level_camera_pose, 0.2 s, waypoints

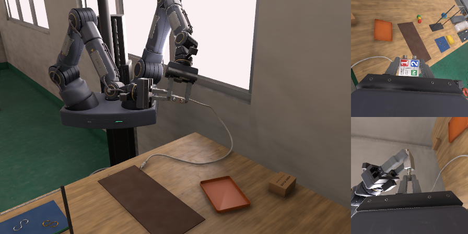R -34 403 1082, 94 0 -33, -7 98 -20, 12. L 1 388 1024, -16 71 -69, -94 -32 -11, 54. Camera 632, -1 41 91, 100 2 0
R492601520594500467493598480012 L500597506484571431406468489054

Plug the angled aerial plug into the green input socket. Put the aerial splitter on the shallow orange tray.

R491601521594499467494598481000 L500597507484571431406467488044
